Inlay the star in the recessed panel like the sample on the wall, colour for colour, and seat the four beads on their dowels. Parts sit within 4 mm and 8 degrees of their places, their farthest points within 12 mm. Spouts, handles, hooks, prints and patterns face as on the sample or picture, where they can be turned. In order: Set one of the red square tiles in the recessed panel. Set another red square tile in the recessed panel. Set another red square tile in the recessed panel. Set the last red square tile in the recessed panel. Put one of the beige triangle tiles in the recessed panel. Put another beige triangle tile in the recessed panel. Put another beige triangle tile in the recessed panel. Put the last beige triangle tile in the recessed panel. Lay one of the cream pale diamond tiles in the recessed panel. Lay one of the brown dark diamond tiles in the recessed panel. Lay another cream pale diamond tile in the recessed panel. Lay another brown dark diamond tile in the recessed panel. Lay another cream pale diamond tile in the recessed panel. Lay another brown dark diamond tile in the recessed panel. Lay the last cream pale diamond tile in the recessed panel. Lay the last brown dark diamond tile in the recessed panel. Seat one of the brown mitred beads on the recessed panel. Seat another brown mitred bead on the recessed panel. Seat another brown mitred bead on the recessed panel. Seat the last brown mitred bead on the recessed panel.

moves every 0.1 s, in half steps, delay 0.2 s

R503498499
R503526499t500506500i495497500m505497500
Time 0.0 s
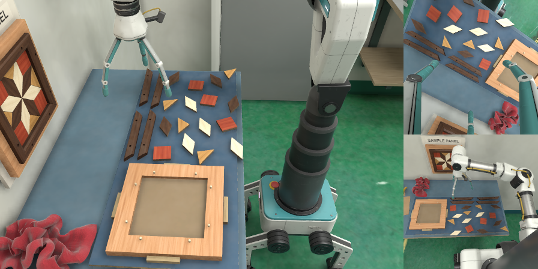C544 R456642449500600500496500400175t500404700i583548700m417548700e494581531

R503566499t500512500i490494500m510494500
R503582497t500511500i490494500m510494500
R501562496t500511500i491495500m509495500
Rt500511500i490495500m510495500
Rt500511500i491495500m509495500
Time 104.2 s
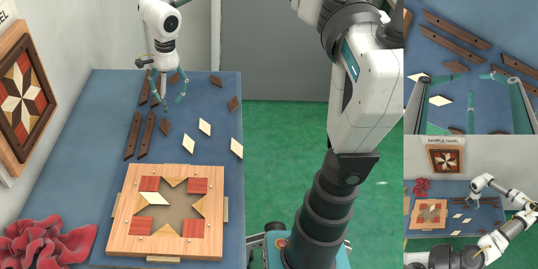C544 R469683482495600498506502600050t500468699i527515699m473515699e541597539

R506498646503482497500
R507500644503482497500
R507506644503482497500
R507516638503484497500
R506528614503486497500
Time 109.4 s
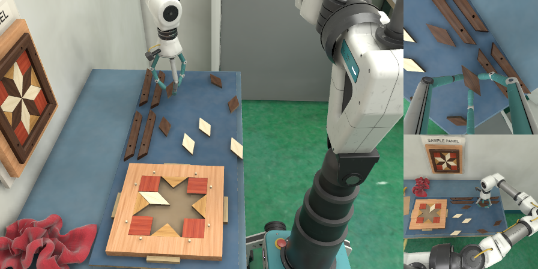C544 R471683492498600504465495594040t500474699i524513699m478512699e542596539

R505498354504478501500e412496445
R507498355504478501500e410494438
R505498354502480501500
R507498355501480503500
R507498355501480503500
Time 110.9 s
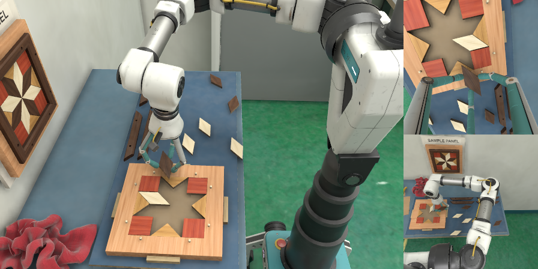C544 R473683406491599509430487570040t500474699i524514699m478513699e493596483

R503510465
R503504486
hold
hold
hold
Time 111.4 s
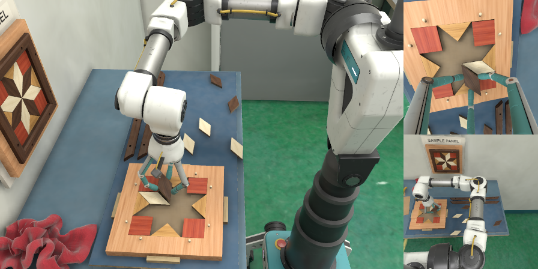C544 R474686395490599509425486565040t500474699i524514699m478513699e491598475

hold
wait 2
Ri489495497m508497499
hold
hold
R503504499
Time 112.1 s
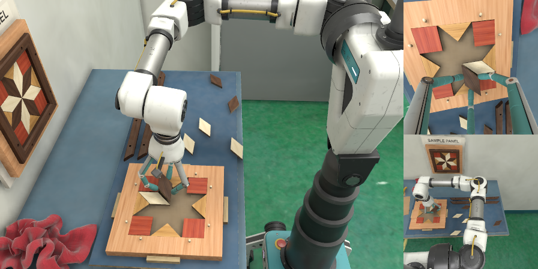C544 R474686395490599509425486565040t500474699i523514699m478513699e491598475

R503508497500502500500
R503516497
R503516497t500504499i492495498m506497498
R503512499t500501500i497498500m502499500
R503506499t500499500i501500500m499500500
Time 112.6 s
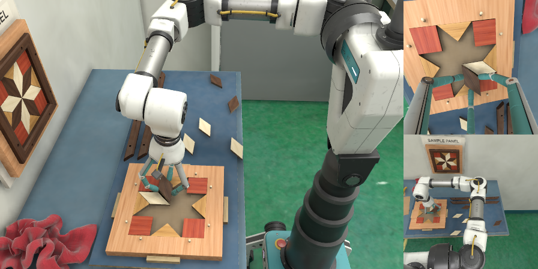C544 R474688395490599509426486566040t500474699i523514699m478513699e491598475

Rt500499500i501501500m499501500
Rt500498500i501501500m499501500
Rt500498500i502501500m498502500
Rt500497500i502501500m498502500
Rm497502500
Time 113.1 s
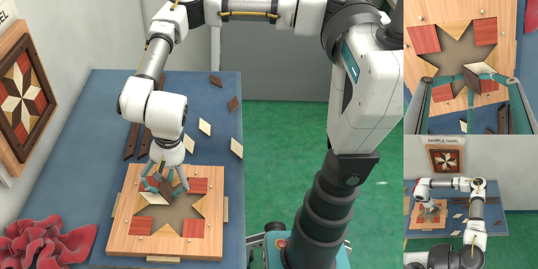C544 R474689395490599509426486566045t500472699i526516700m476514700e491599475

Rt500498500m498501500
hold
R500498500
R496498505i500499500
R491498512
R492498510
hold
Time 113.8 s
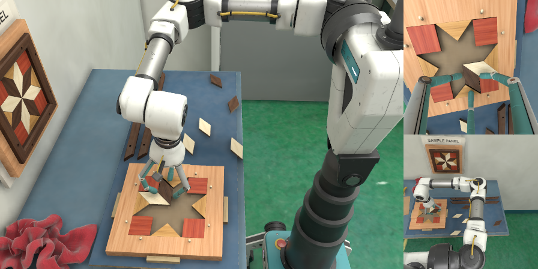C544 R473689395490599509426486566050t500469699i527516700m473516700e491599475

hold
R501498498
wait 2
R503496497
R504492495
R505476493
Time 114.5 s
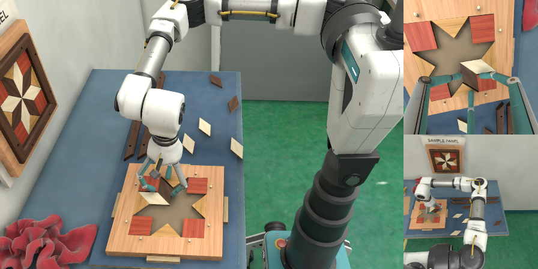C544 R472689396490599509426486566050t500469699i527516700m473516700e491599476

R505460498t500498500i502501500m498500500
R509460514
R518472537498500499500i501501500
R532486572497500497500
R544494603496498494500
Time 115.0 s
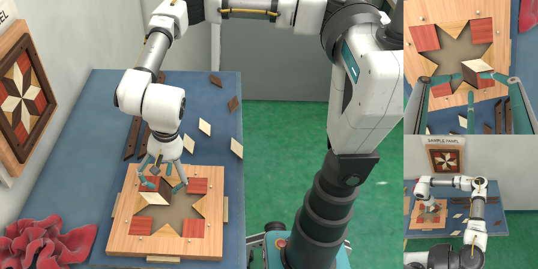C544 R473685396490599509426486566053t500467699i529516700m472516700e491597477

R554496626496498494500
R559496636496498494500e574496648
R560496639496498494500e586494644
R560498639497498492500e598494645
R560498639497498492500
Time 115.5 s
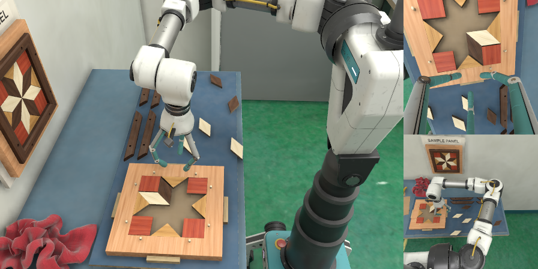C544 R481683416492600506425490565053t500467699i529517700m471516700e500596498

R560502639497498492500
R558508638497498492500
R558516634497498492500
R548528610496500494500
R536536580498500495500
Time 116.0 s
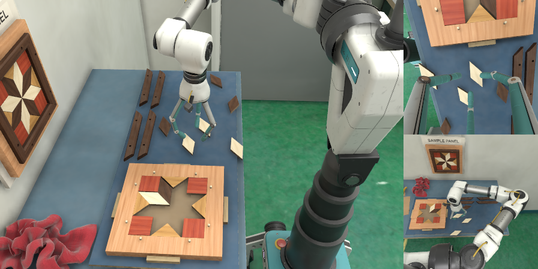C544 R494684447497600502424496564053t500467699i529517700m471516700e527597530

R521530545499500497500
hold
hold
hold
hold
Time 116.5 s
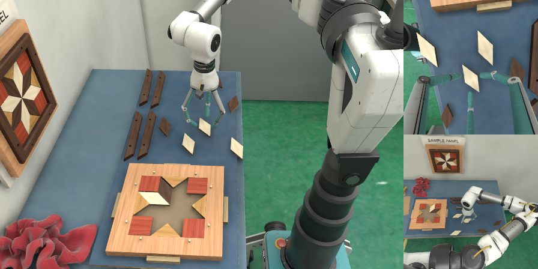C544 R500689461500600500423500564054t500467699i529517700m471516700e539599538

R501512498
R501524498
R503528499e501506498
R503522499
R503512499
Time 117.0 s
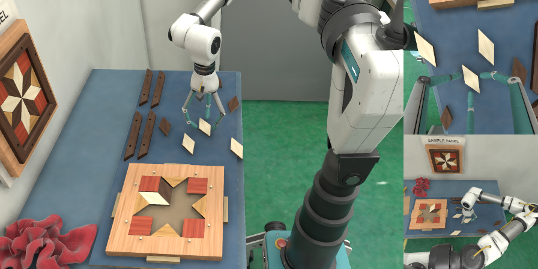C544 R500692461500600500423500564054t500467699i529517700m471516700e539600537

hold
R501500498
Rt500502500i497498500m503499500
Rt500508500i493496500m508496500
Rt500511500i490494500m510495500
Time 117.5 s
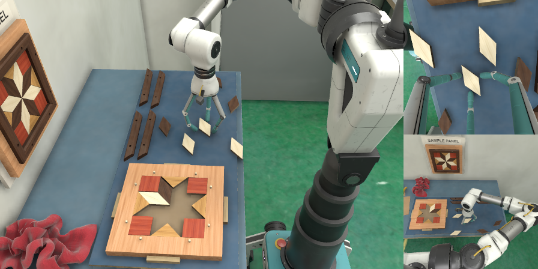C544 R500694461500600500423500564052t500467699i528516700m472516700e538600537

Rt500503500i495497499m505497499
Rt500505498i490494497m509495497
hold
Rt500506498
Rm507497498
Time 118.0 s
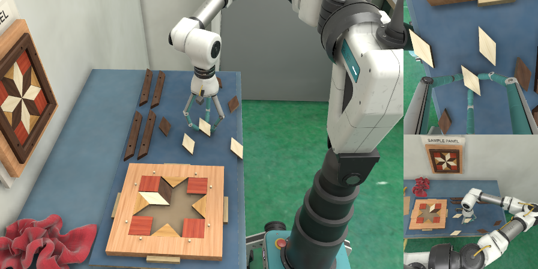C544 R500694461500600500423500564040t500473699i523513700m478512699e538600537

hold
Ri490494497
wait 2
R501480498
R502462494
R497448480500508500500
R493446457502518501500m508498498
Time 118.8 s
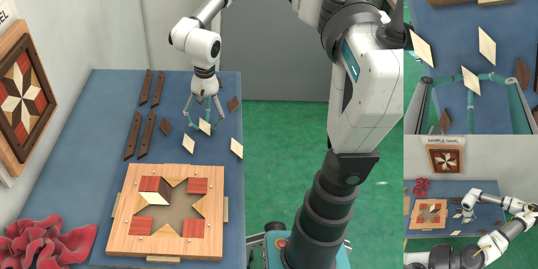C544 R500692461500600500423499564040t500473699i523513700m478512699e539600538

R483454421503530503500
R475462387505538504500e390486423
R469476364507544505500e367488395
R465484352507546505500e363490377
R465492347507546505500
